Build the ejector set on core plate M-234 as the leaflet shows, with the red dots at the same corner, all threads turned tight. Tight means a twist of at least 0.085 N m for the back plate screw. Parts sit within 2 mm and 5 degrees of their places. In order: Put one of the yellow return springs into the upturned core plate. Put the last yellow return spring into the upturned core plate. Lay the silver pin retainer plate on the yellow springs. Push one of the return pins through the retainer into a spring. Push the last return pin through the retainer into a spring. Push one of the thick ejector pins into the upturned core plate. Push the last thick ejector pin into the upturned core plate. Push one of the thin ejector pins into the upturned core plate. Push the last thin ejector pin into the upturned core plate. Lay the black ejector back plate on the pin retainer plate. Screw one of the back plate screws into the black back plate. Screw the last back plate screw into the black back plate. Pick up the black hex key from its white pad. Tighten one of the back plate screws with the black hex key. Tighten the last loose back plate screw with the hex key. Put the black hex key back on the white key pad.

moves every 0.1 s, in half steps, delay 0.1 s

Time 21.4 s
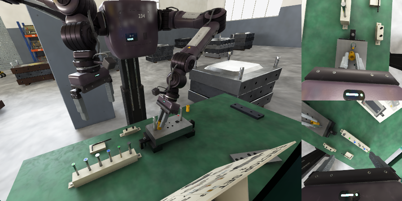C527 R453554352500600500458500409110e391459385 L502597382463591483458500591019e575495439

L501504504507500486500
L499504504512500479500
L498502502511500475500
L498502502510500478500
hold
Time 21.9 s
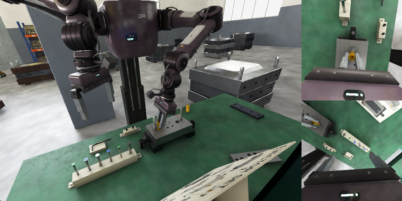C527 R453554352500600500458500409110e391458385 L502598382476596489458500591019e567492433

L501500504502500498500
hold
hold
L501500504500500500513
hold
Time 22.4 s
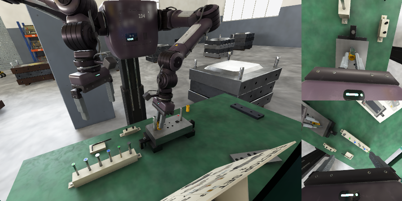C527 R453554352500600500458500409110e391458385 L502598382481598491458500591019e563492430

hold
hold
hold
hold
L500494502
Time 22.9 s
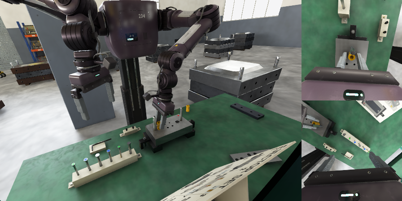C527 R453554352500600500458500409110e391459385 L502598382481598491458500591032e563492430

L501474504
L503452506500498500500
L511444516500486498500
L520450529502470498508
L530464541504452497500
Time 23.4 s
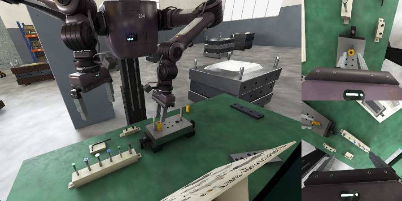C527 R453554352500600500458500409110e391458385 L503589384483598490451500587032e566487432

L538478550504436497500
L539492553504428497500
L539500553504426497500
L539504551506424497500e522510520
L537506552506424497500e518510517
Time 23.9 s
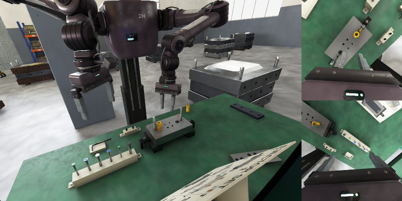C527 R453554352500600500458500409110e391459385 L513585397493599485409500541040e577488440

L536508550506424499500e518512519
L536510550504424499500
L536512550504422499500
L534512550506422501500
L534512548507424503500e516506521
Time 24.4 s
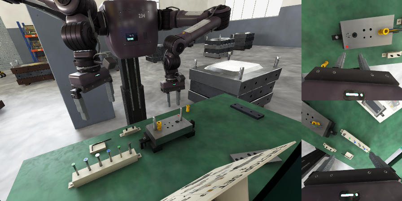C527 R453554352500600500458500409110e391458385 L523588410503599489405500469040e582491446

L534514548505424503500e514492520
L532514549503424504500e518500527
L532514549503422504500
L534514548503424504500
L536516550503424504500
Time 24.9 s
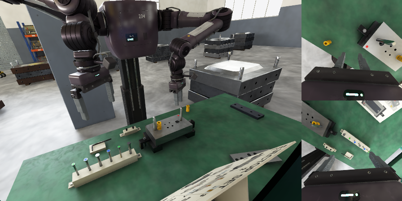C527 R453554352500600500458500409110e391459385 L532592423505600496451499413040e588493454

L536518550503424506500
L536520550501424506500
L539522551499424504500e526506572
L543522551499426504500e522508581
L541520543499446504500e515510578
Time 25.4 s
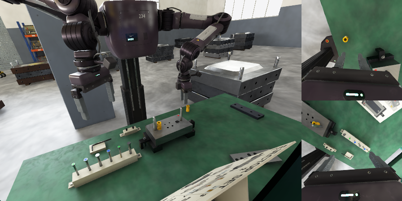C527 R453554352500600500458500409110e391459385 L543597436502600500521500402040e596497472

L536520536500468502500
L527514523500486500500
L517508515500496500500
L507504507
hold
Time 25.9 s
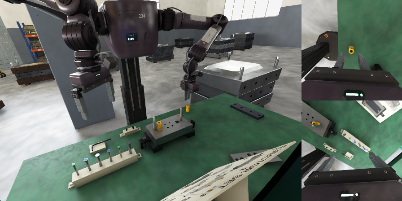C527 R453554352500600500458500409110e391458385 L551602443500600500543500410040e599498488

hold
L498498502
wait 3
L498500500
hold
hold
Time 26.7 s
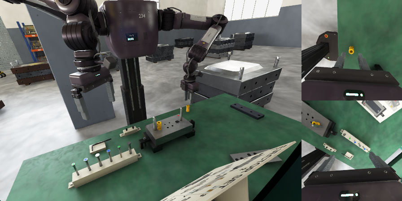C527 R453554352500600500458500409110e391458385 L551602443500600500542500409040e599498488

hold
L499520504
L497540505
L499546504
L501542504
L498530502
